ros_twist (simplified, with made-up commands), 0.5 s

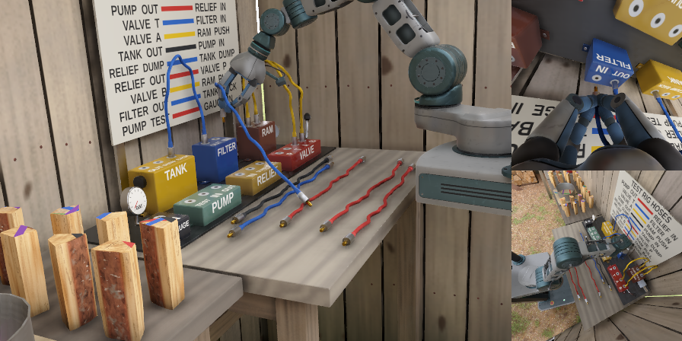R 763 67 208, 48 30 -83, 13 91 40, 4, tips 0 -7 159, 9 0 160, 0 16 157, -17 0 157. Base. Camera -335 1281 445, 62 -74 -26, -78 -63 -7

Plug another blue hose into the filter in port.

twist: {linear: {x: 0.032, y: 0.022, z: -0.062}, angular: {x: 0.01, y: 0.00, z: -0.01}}
gripper: {position: 0.000}
thumb: {thumb_x: 0.000, thumb_y: 0.000, thumb_z: 0.000}
index: {index_x: 0.000, index_y: 0.000, index_z: 0.000}
middle: {middle_x: 0.000, middle_y: 0.000, middle_z: 0.000}
ring: {ring_x: 0.000, ring_y: 0.000, ring_z: 0.000}
cmd_vel: {linear: {x: 0.000, y: 0.000}, angular: {z: 0.000}}
